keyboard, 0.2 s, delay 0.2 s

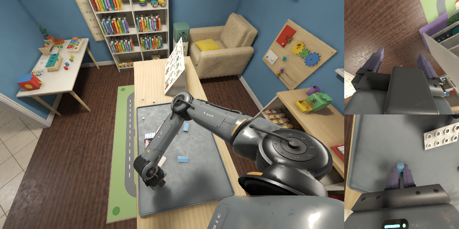R -76 808 71, 0 100 0, 63 0 78, 14. L -390 734 -542, 0 100 0, 58 0 82, 94. Base. Head -55 58. Camera 831, 0 85 53, 100 0 0

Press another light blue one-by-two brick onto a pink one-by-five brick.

R> a3 r21 w8 e2 x14
